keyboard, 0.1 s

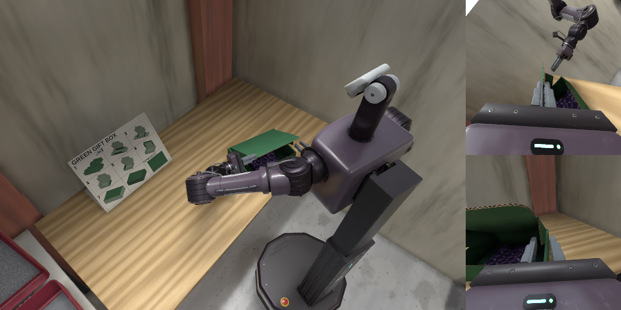R 354 1152 1024, -57 9 81, 82 2 57, 26. L 111 1086 887, 87 0 50, 27 84 -47, 2. Base. Camera 2073, 1 77 64, 100 -1 0

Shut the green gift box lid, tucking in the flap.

R> d7 r2 w2 k1 q2 l1 L> x2
